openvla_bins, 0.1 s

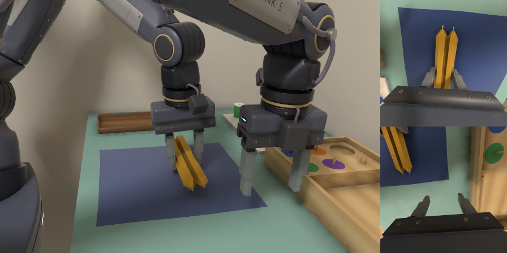R 122 87 481, -5 93 38, 98 -4 21, 70. L -9 67 621, 4 92 39, -97 13 -21, 41. Base. Camera 323, 4 -93 -37

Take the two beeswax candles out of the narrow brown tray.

128 129 130 128 128 128 153 128 130 129 128 129 129 86 128 128 128
